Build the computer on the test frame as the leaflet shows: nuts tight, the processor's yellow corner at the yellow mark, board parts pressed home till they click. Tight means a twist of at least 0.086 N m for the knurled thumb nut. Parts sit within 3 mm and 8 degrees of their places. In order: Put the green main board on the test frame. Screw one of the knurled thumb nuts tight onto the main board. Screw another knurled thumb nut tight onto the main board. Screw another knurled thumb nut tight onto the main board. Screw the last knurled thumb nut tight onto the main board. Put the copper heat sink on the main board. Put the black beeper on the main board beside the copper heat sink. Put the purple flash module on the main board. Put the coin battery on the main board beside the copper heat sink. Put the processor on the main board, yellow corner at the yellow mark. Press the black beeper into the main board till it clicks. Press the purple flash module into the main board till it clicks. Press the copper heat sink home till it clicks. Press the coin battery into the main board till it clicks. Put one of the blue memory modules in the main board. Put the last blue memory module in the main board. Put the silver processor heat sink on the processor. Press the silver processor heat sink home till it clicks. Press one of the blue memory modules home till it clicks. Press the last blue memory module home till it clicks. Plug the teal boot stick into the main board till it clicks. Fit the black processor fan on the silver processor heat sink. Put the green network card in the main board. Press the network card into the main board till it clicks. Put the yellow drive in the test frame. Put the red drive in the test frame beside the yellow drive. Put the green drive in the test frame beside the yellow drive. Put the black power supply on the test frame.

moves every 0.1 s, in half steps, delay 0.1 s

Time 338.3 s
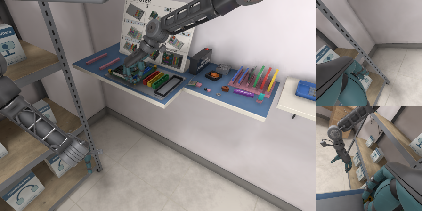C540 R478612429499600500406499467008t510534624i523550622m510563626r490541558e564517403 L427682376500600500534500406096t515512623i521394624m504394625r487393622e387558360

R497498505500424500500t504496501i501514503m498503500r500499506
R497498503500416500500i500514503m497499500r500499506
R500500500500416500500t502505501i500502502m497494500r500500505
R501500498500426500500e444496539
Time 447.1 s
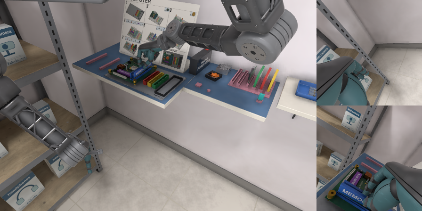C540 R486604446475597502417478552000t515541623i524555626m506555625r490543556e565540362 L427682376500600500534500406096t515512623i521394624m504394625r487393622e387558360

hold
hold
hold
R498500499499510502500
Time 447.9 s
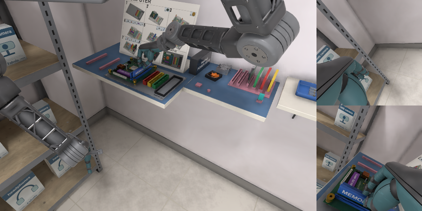C540 R486604446474596503423477559000t515541623i524555626m506556625r490543556e565541359 L427682376500600500534500406096t515512623i521394624m504394625r487393622e387558360

hold
hold
R501506498502502501500
R501510498504504501500t501544470m498474482
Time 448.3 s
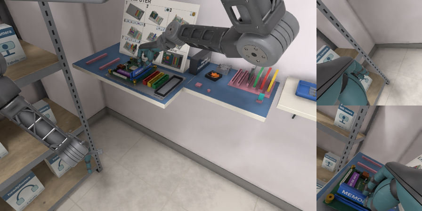C540 R486604446474596503423477559000t515541623i524555626m506556625r490543556e565541359 L427682376500600500534500406096t515512623i521394624m504394625r487393622e387558360

R501512498
R501512498
R500512500
R500512500
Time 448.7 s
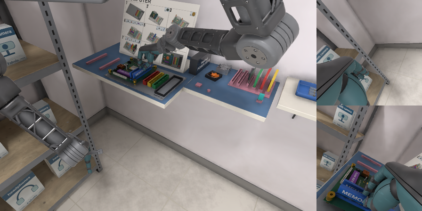C540 R486606446473596505424476560000t515541623i524555626m506556625r490543556e564541358 L427682376500600500534500406096t515512623i521394624m504394625r487393622e387558360

R502508499
hold
hold
R500506500
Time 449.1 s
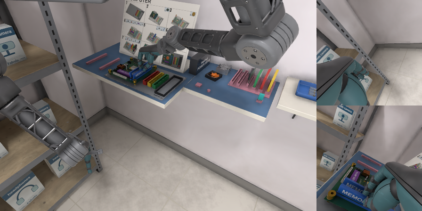C540 R486607446473596505424476560000t515541623i524555626m506556625r490543556e564541358 L427682376500600500534500406096t515512623i521394624m504394625r487393622e387558360

hold
hold
R502502499t501535481i495478489m498479487
R505500497t499513495i498492497m500492496
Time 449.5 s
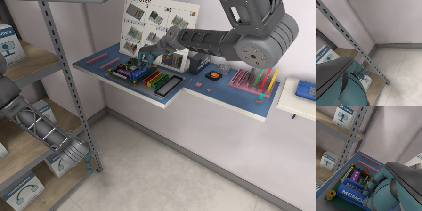C540 R486607446473596505424476560000t515540623i524555626m506556625r490543556e565541358 L427682376500600500534500406096t515512623i521394624m504394625r487393622e387558360

Rt500499500i500501500m500501500
R502498499t499497500i500503500m499503500
R501490498t499496500i500505500m499505500
R500480500t499494500i500505499m500505499r500498504
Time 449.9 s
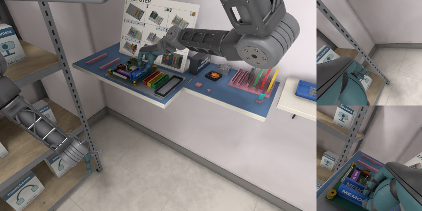C540 R487606445473596505424476560007t515537623i524559626m506559626r490543556e565541358 L427682376500600500534500406096t515512623i521394624m504394625r487393622e387558360

R502470501r500499505
R502466501t500497501i500501500m500501500r500499505
R502478501m500499500r500499505
Ri500499500r500499505
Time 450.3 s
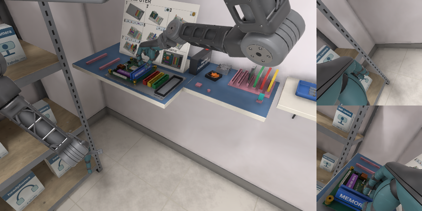C540 R487600445474596505424476560015t515532624i524562626m506562625r490542562e567539357 L427682376500600500534500406096t515512623i521394624m504394625r487393622e387558360

R498498501r500499504
Rm500499500
hold
hold
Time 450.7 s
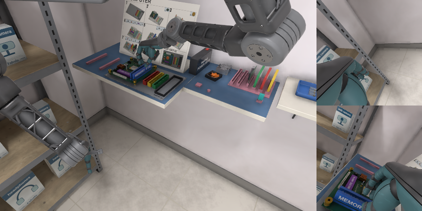C540 R487600446473596505424476560014t515532625i524561625m506561625r490541566e567539358 L427682376500600500534500406096t515512623i521394624m504394625r487393622e387558360

hold
hold
hold
hold
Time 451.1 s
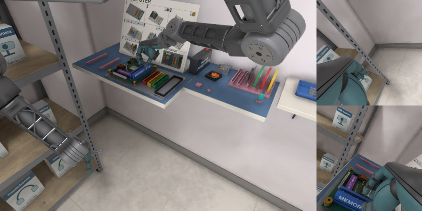C540 R487600446473596505424476560014t515532625i524561625m506561625r490541566e567539358 L427682376500600500534500406096t515512623i521394624m504394625r487393622e387558360

hold
hold
hold
R509492498501500498500t500488500i500512500m500512500
R518480494499500496500t500476500i500524500m500524500
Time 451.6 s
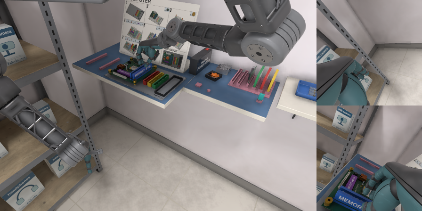C540 R487600445474596505424476560018t515531625i524563625m506563625r490541566e567539357 L427682376500600500534500406096t515512623i521394624m504394625r487393622e387558360

R535458493500500494500t500474500i500526500m500526500
R552442491499498489500m500518500
R567432489500498485500
R575434489498498485500
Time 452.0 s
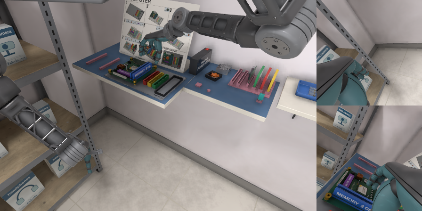C540 R497589443481598504422482560068t515505625i524588625m506589625r490541566e576531355 L427682376500600500534500406096t515512623i521394624m504394625r487393622e387558360

R581450490498498485500
R586468496498498485500
R589486499498498485500
R590496505498498483500
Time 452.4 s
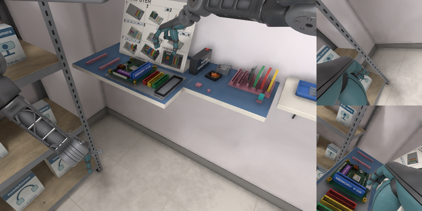C540 R515581442492600503420492559070t515504625i524589625m506589625r490541566e585518353 L427682376500600500534500406096t515512623i521394624m504394625r487393622e387558360

R594500510498498483500
R599500516500498484500
R604500521500500485500
R607502526498500485500
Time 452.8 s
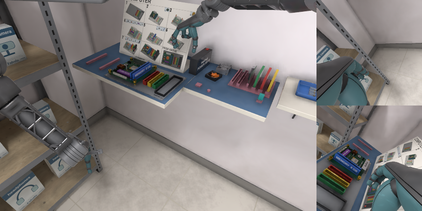C540 R536581445503600502419501558070t515504625i524589625m506589625r490541566e589510352 L427682376500600500534500406096t515512623i521394624m504394625r487393622e387558360

R611508533498498483500
R614518538498498483500
R617534541500498484500
R616548545500498484500
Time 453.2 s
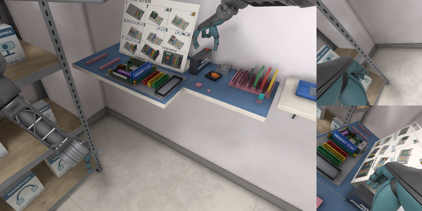C540 R561585452514599501419511557070t515504625i524589625m506589625r490541566e588511355 L427682376500600500534500406096t515512623i521394624m504394625r487393622e387558360

R609562543500500485500
R594570537499500487500
R566568526499500489500
R539558517500500492500
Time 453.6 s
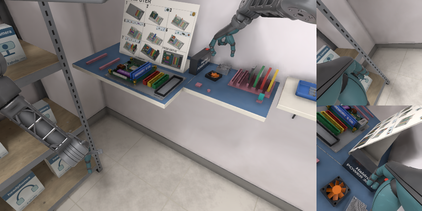C540 R581598460522597501420518557070t515504625i524589625m506589625r490541566e583519364 L427682376500600500534500406096t515512623i521394624m504394625r487393622e387558360

R518542509
R508528502
hold
hold
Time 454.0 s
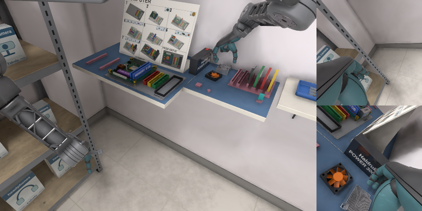C540 R583605461524597501420520557070t515504625i524589625m506589625r490541566e580522367 L427682376500600500534500406096t515512623i521394624m504394625r487393622e387558360

R498500499
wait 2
R500500500504498501500
R502500499508498502500
R503500497514498504500
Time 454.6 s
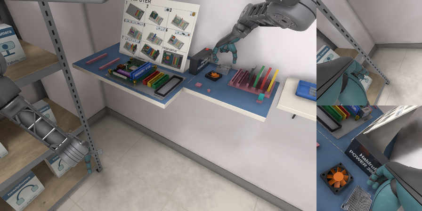C540 R583605461524597503419518556070t515504625i524589625m506589625r490541566e581522366 L427682376500600500534500406096t515512623i521394624m504394625r487393622e387558360

R503500495521498508500
R502500494525498509500
R502502494523498508500
R501500496517498505500
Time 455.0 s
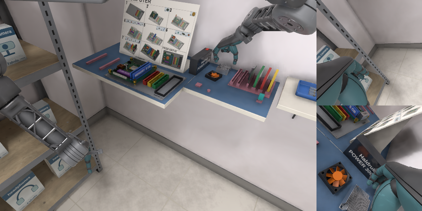C540 R583605461519597517418506557070t515504625i524589625m506589625r490541566e581523359 L427682376500600500534500406096t515512623i521394624m504394625r487393622e387558360

R502500499512500503500
R502500499506500502500
hold
hold
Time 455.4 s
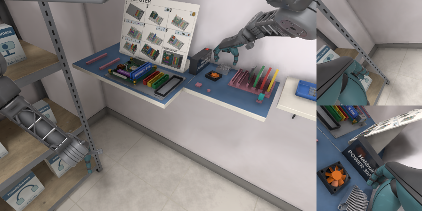C540 R584604461517595524418500557070t515504625i524589625m506589625r490541566e581524357 L427682376500600500534500406096t515512623i521394624m504394625r487393622e387558360

hold
R498512499
R498524501
R498530501
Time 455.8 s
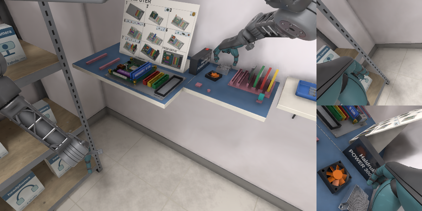C540 R583607461517596524418500557070t515504625i524589625m506589625r490541566e580525358 L427682376500600500534500406096t515512623i521394624m504394625r487393622e387558360

R500530500
R500528500
R500526500
R498516499
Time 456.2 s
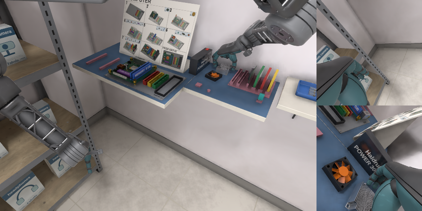C540 R583613461517596524418500557070t515504625i524589625m506589625r490541566e577528360 L427682376500600500534500406096t515512623i521394624m504394625r487393622e387558360

hold
hold
hold
Rt500504500i500495500m500495500
hold
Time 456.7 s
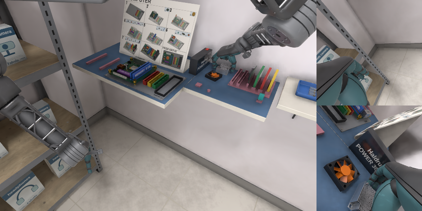C540 R583614461517596524418500557068t515505625i524588625m506589625r490541566e577529360 L427682376500600500534500406096t515512623i521394624m504394625r487393622e387558360

Rt500504500i500495500m500495500
Rt500504500i500495500m500495500
Ri500495500m500495500
Rt500504500i500495500m500495500
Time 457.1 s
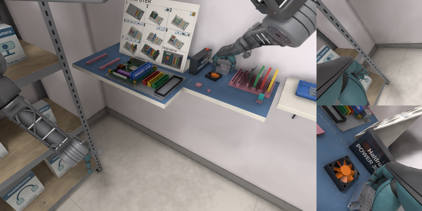C540 R583614461517596524418500557057t515510625i524581625m506582625r490541566e577529360 L427682376500600500534500406096t515512623i521394624m504394625r487393622e387558360

Rt500499500i500499500m500495500
Rt501510499i499495500m500496499
Rt503534493i498485498m500486496r500500498
Rt505553482i498474494m499477492r500500497
Rt506556477i498471492m499473490
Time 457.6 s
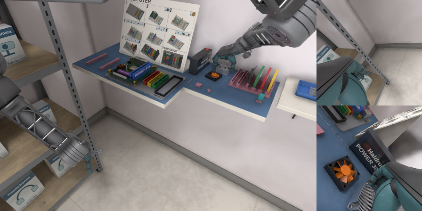C540 R583614461517596524418500557052t515512624i523579625m506579625r490541565e577529360 L427682376500600500534500406096t515512623i521394624m504394625r487393622e387558360

Rt506557476i497468491m499470489r500500497
R500494500i497467491r500500497
R502484501
R502472501t506557475r500500497
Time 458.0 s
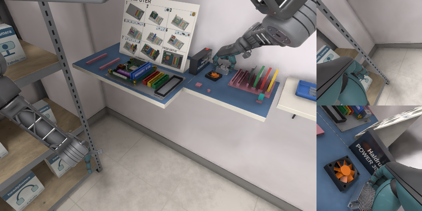C540 R583613460517596524418500557051t515513625i523579625m506579625r490541561e578528359 L427682376500600500534500406096t515512623i521394624m504394625r487393622e387558360

R501466502
R500472500
R500484500i497468491r500501498
hold
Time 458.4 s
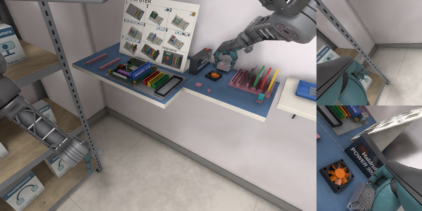C540 R583607461517596524418501557051t515513625i524579625m506579625r490541559e580525358 L427682376500600500534500406096t515512623i521394624m504394625r487393622e387558360

hold
R502492501r500501499
R502482501
R500464500
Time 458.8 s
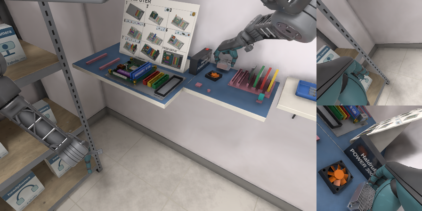C540 R583606461517596524418500557051t515513625i523579625m506579625r490542557e580525357 L427682376500600500534500406096t515512623i521394624m504394625r487393622e387558360

R498448499
R488434499502504501500e530456481
R472426495502510501500
R443424487500518500500
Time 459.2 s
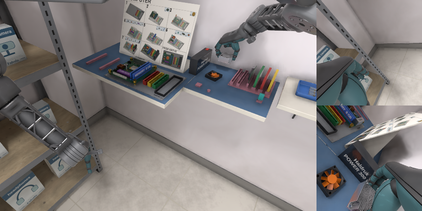C540 R582595460518595524419500559051t515513625i523579625m506579625r490542556e586516353 L427682376500600500534500406096t515512623i521394624m504394625r487393622e387558360

R418424481499526502500
R402430478499532502500e520450470
R398436479499534502500e498500468
R392442480499536502500e479544470
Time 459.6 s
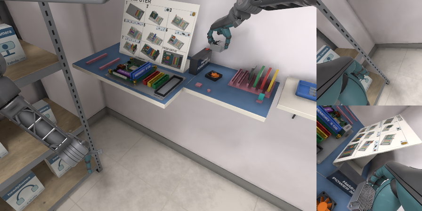C540 R565580456522595520431501573051t515513625i523579625m506579625r490542556e590507346 L427682376500600500534500406096t515512623i521394624m504394625r487393622e387559360

R388442479499540502500e466570479
R385448482502544501500t505557475r500501499
R384462486502544501500
R385478490500544500500
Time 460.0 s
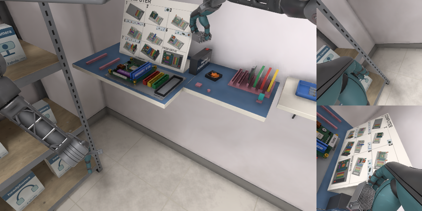C540 R542569452526596513455500589051t515513625i523579625m506579625r490543556e580524345 L427682376500600500534500406096t515512623i521394624m504394625r487393622e387559360

R388490493500544500500
R391496498501544498500
R394500503501544498500
R397504508500544500500
